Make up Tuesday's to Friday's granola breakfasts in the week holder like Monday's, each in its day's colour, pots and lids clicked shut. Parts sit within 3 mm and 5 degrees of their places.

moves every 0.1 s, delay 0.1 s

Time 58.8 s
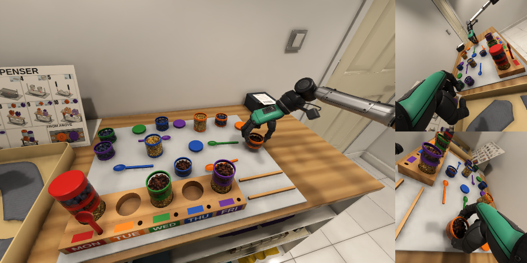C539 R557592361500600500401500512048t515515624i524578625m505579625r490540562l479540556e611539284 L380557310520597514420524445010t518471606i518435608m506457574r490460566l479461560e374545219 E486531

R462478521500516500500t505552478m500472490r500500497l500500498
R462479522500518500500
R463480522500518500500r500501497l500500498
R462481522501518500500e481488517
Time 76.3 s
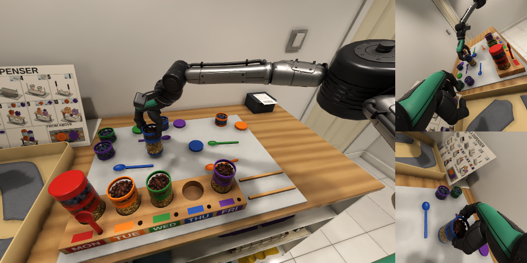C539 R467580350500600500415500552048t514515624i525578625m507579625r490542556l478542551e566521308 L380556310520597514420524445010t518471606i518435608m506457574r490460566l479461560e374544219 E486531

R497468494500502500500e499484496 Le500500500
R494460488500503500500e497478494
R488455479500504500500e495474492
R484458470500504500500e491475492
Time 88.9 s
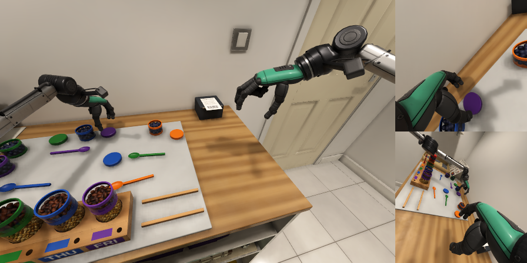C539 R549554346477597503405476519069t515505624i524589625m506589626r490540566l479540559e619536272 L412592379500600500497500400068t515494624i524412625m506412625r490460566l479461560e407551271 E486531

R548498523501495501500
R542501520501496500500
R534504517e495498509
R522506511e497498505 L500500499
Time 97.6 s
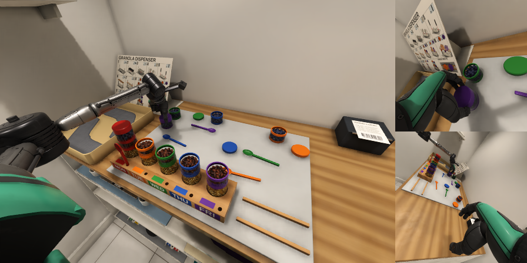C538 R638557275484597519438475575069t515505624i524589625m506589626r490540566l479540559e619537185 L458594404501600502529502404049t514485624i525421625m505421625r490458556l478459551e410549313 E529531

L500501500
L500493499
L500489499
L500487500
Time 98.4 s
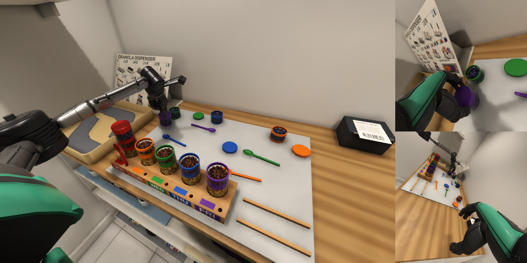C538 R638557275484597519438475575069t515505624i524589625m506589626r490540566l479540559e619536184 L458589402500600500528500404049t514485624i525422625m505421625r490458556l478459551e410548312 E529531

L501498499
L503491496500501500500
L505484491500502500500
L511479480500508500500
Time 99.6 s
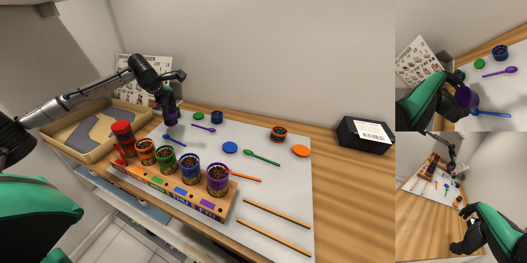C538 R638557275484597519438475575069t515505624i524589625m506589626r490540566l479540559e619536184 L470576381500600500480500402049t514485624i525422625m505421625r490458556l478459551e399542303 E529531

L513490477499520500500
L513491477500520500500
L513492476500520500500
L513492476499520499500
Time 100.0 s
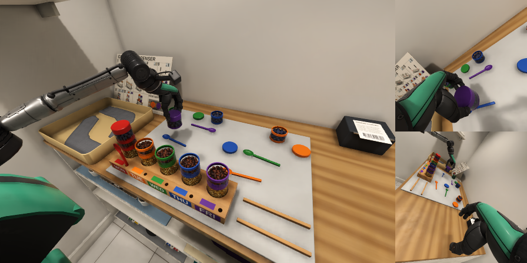C538 R638557275484597519438475575069t515505624i524589625m506589626r490540566l479540559e619536184 L476573371499600500453500412049t514485624i525422625m505421625r490458556l478459551e396540300 E529531

L513491477499520499500
L513491477499520499500
L513491477500520500500
L513491477500520500500
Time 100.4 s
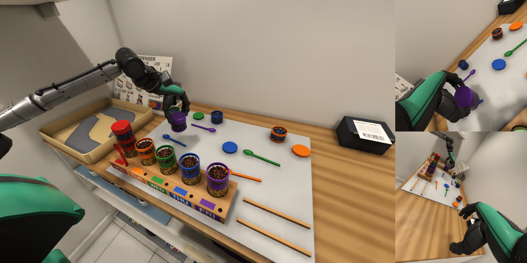C538 R638557275484597519438475575069t515505624i524589625m506589626r490540566l479540559e619536184 L481569361500600500430500429049t514485624i525422625m505421625r490458556l478459551e394539299 E529531

L513491477500520500500
L514492476499520499500
L514492476499520499500
L513491476499520500500
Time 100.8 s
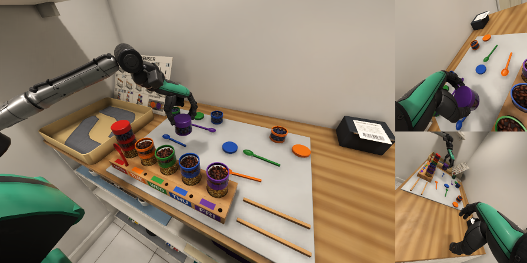C538 R638557275484597519438475575069t515505624i524589625m506589626r490540566l479540559e619536184 L486566351500600500413500451049t514485624i525421625m505421625r490458556l478459551e395539299 E529531

L513491477500520500500
L513491477500520500500e506499507
L513492477500520500500e506499507
L513492476499520500500
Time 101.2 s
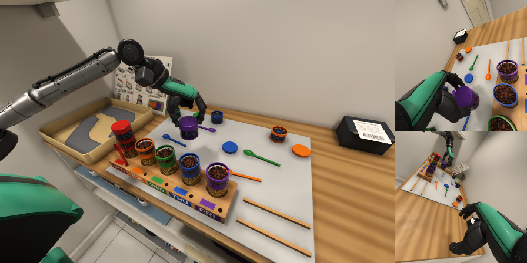C538 R638557275484597519438475575069t515505624i524589625m506589626r490540566l479540559e619536184 L491563343499600501403499475049t514485624i525421625m505421625r490458556l478459551e396539301 E529531

L514492476499520500500
L514491477499520499500
L513492477500520499500
L513493476500520500500
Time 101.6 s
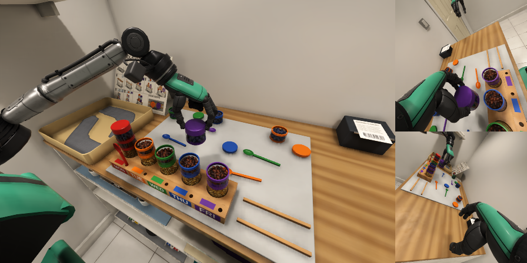C538 R638557275484597519438475575069t515505624i524589625m506589626r490540566l479540559e619536184 L497559332500600500400500507049t514485624i525421625m505421625r490458556l478459551e401540306 E529531

L514493476500520500500
L515492475499519500500
L515493473499518500500
L516494470499516500500
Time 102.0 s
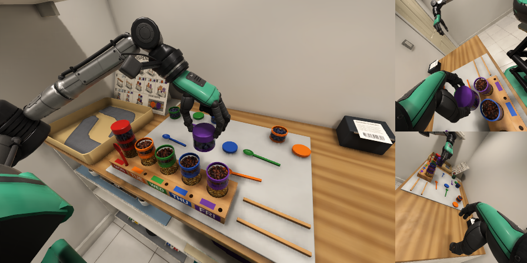C538 R638557275484597519438475575069t515505624i524589625m506589626r490540566l479540559e619536184 L502557323500600501405499531049t514485624i525421625m505421625r490458556l478459551e407541310 E529531

L516496470500512500500
L513501477500507500500
L508505485
L504504493499501500500
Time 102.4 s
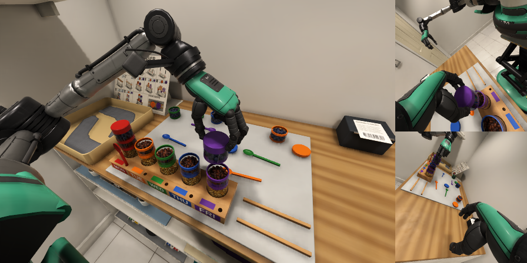C538 R638557275484597519438475575069t515505624i524589625m506589626r490540566l479540559e619536184 L508556312499600501412499548049t514485624i525421625m505421625r490458556l478459551e413542315 E529531

hold
L500500500
hold
hold
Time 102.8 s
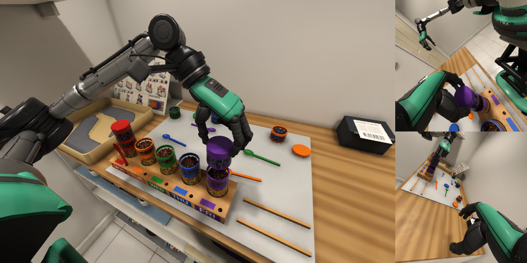C538 R638557275484597519438475575069t515505624i524589625m506589626r490540566l479540559e619536184 L509557310499600500412499548049t514485624i525421625m505421625r490458556l478459551e414543315 E529531

hold
L498507500500500499500
L497514501500500498500e489501493
L497519501499500498500e488501492
L498518500
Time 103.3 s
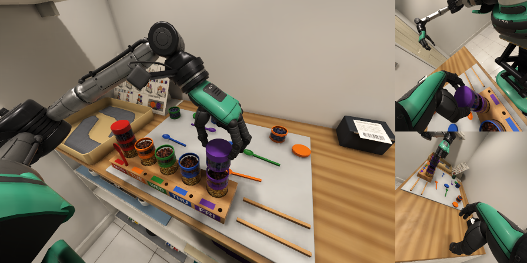C538 R638557275484597519438475575069t515505624i524589625m506589626r490540566l479540559e619536183 L508561310501600500412501548049t514485624i525421625m505421625r490458556l478459551e411543313 E529531

L499516500500500499500
L500511500
L500510500
L500510500
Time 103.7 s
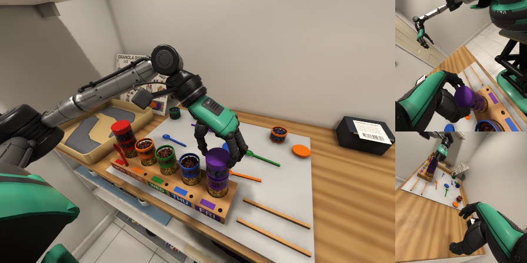C538 R638557275484597519438475575069t515505624i524589625m506589626r490540566l479540559e619536184 L508567311502600499413502548049t514485624i525421625m505421625r490458556l478459551e409545312 E529531

L499512499
L499515500
L500516500
L500514501
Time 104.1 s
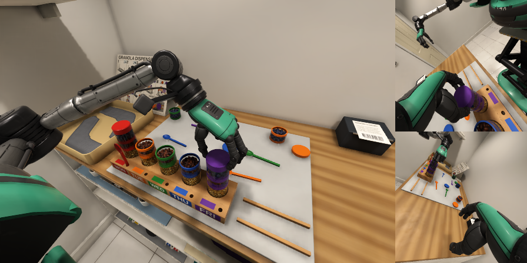C538 R638557275484597519438475575069t515505624i524589625m506589626r490540566l479540559e619537184 L508568311503600500412503548049t513485624i525422625m505421625r490458556l478459551e409545312 E529531

L499507501
L499500501
L500495501
L500491500
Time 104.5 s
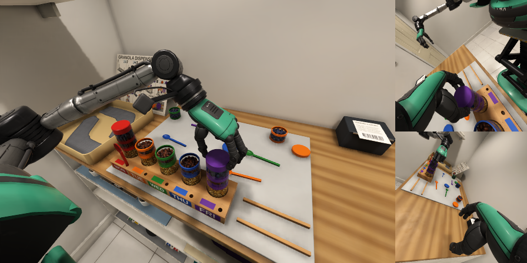C538 R638557275484597519438475575069t515505624i524589625m506589626r490540566l479540559e619536184 L508568310502600500413502548049t514485624i525422625m505421625r490458556l478459551e409545312 E529531

L500491500
L499495499
hold
hold
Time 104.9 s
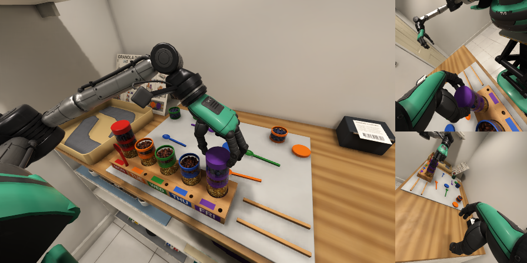C538 R638557275484597519438475575069t515505624i524589625m506589626r490540566l479540559e619536184 L508566311502600499412502548049t514485624i525422625m505421625r490458556l478459551e410545312 E529531

L500502500
L500505500
L500506500
L500505500
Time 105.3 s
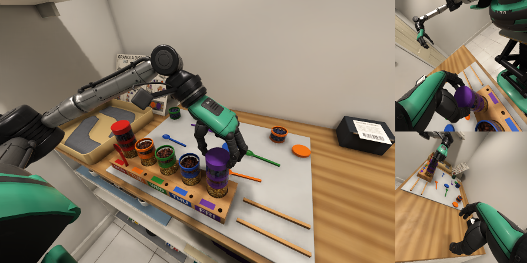C538 R638557275484597519438475575069t515505624i524589625m506589626r490540566l479540559e619536184 L508567310502600499413502548049t514485624i525422625m505421625r490458556l478459551e409545312 E529531

hold
hold
L500502500500499500500t505459487i497521496m501520494r500499500
Lt501485498i499507499m500507499
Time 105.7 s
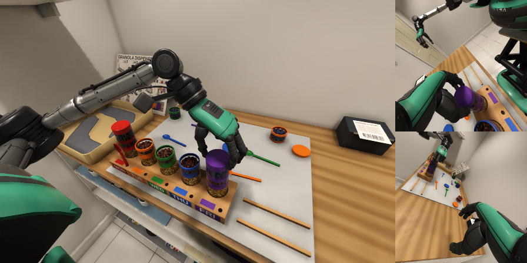C538 R638557275484597519438475575069t515505624i524589625m506589626r490540566l479540559e619536184 L508568311502600500412502548049t513485624i525422625m505421625r490458556l478459551e409545312 E529531

L500501500500498500500t500501500i500499500m499500500r500501500
Lt500501500i500499500m499499500r500501500
L500501500500498501500t500501500i500498500m500498500
L500500500t501501500i500498500m500498500
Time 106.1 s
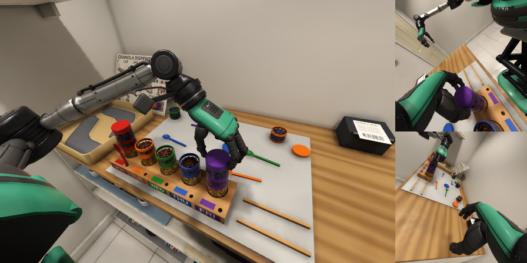C538 R638557275484597519438475575069t515505624i524589625m506589626r490540566l479540559e619536184 L508568311503600500411502546054t513489624i525420625m504420625r490458556l478459551e409545311 E529531

L500492500t501504499i500494500m500494500r500500501l500501501
L499484500500501500500t502510499i499490500m501490500r500502503l501502503
L500476500t501508500r500501506l501502505
L500473499500502500500t501503501i499497500m501496500r500501504l500500504
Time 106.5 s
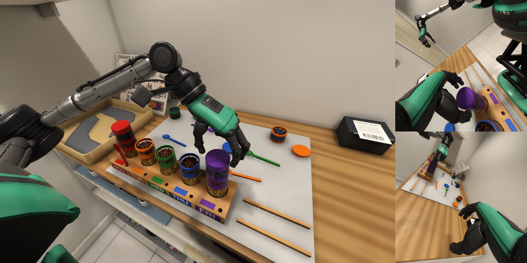C538 R638557275484597519438475575069t515505624i524589625m506589626r490540566l479540559e619536184 L508564311502600500411502546068t514495623i525412625m505412625r490460558l478460553e409545312 E529531

L500476500i499501500m501501500r500500503l500500502
L500484500500502500500r500500502l500500502
L500492500t500499500i500501500r500500502
Lt500499500m500501500r500500502
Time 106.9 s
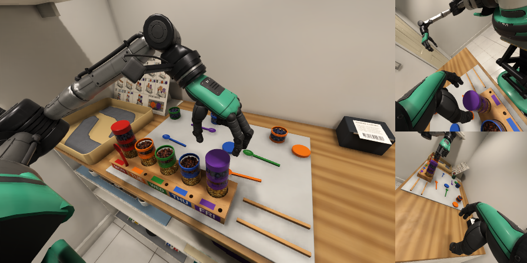C538 R638557275484597519438475575069t515505624i524589625m506589626r490540566l479540559e619536184 L508556310502600500412502548070t515496624i524411625m506411625r490460562l478461557e412543314 E529531

Lr500500502l501500502
Lr500500502
Lr500500502
Ll500500501
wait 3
Li499499500m500501500
Lt500504501i498495501m499513496
Lt500510500i495489500m499534481
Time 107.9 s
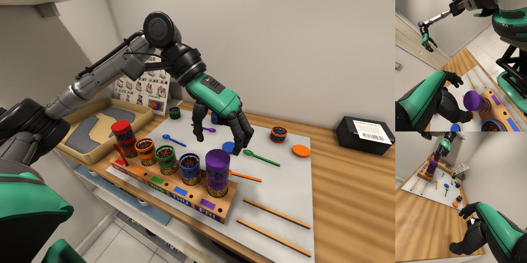C538 R638557275484597519438475575069t515505624i524589625m506589626r490540566l479540559e619536184 L508556311502600500413502548069t515495624i523411625m506412625r490460566l478461560e413543314 E529531

Lt500514499i493486499m500540463
Lt500513498i493489498m501528458
Li496494498m501512472
hold
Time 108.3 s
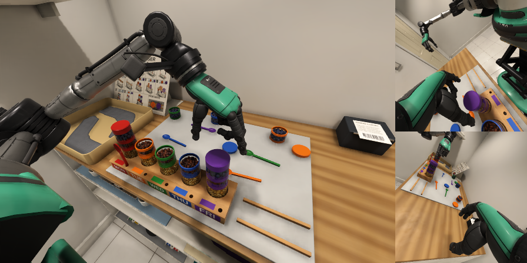C538 R638557275484597519438475575069t515505624i524589625m506589626r490540566l479540559e619536184 L508556311502600500413502548069t515509624i517396624m505453590r490460566l478461560e413543314 E529531

Lm500501494
hold
L497502504500499500500t500495502i500505501
L493504511t500489502i500511501
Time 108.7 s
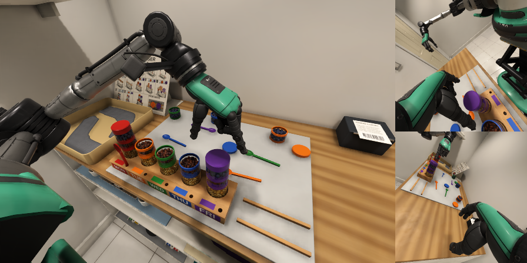C538 R638557275484597519438475575069t515505624i524589625m506589626r490540566l479540559e619536184 L508556311502600500413502548071t515512623i515398625m506456575r490460566l478461560e413543314 E529531

L486507520500495500500t500488501i500510500
L481510529501490500500t500488500i500506499
L478511534501485501500i500507491
L479511533502482501500t500496497i500511484
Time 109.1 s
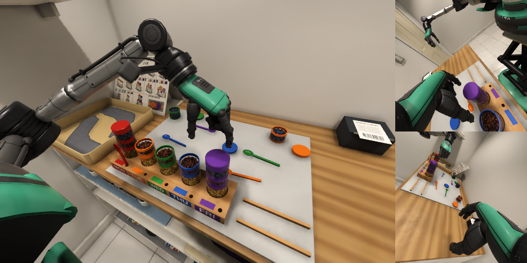C538 R638557275484597519438475575069t515505624i524589625m506589626r490540566l479540559e619536184 L502559320502600500408502540049t515497625i515410625m506456575r490460566l478461560e406543309 E529531

L480510531502481501500t501494492i501510483
L481510530502480501500t501489484i501509489
L481510530502480501500t500490485i501510497
L481510530503481501500t500490490i501511500
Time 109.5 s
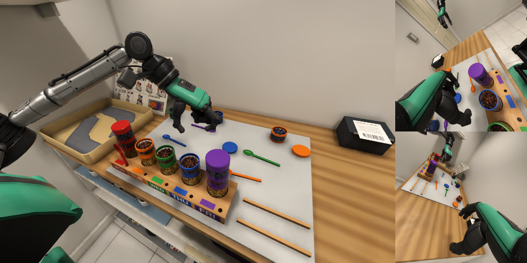C538 R638557275484597519438475575069t515505624i524589625m506589626r490540566l479540559e619536184 L495563332501600502401500517035t516489617i516423608m506456575r490460566l478461560e400541305 E529531

L480510530503481501500t501490496i501505500
L480510530502480501500t502490499i501505500
L481511529502480501500t501494499i500501499
L482511530502481501500t500498498i501508497m500500498r500500499l501500499
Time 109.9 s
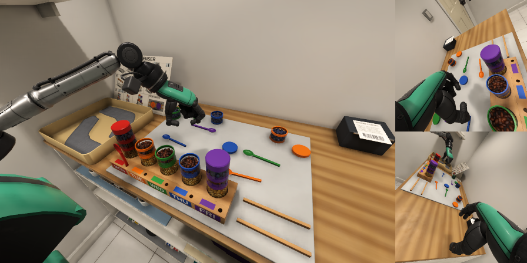C538 R638557275484597519438475575069t515505624i524589625m506589626r490540566l479540559e619536184 L487567344498600505401499489017t517477607i517432608m506456574r490460566l478461560e395539300 E529531

L482512529502481501500t499502499i500502500m500500499r500500501l501500500
L482514529502481501500t500498500m500500501
L482516528503480501500m500500501r500500501
L482518527503480501500t501496500
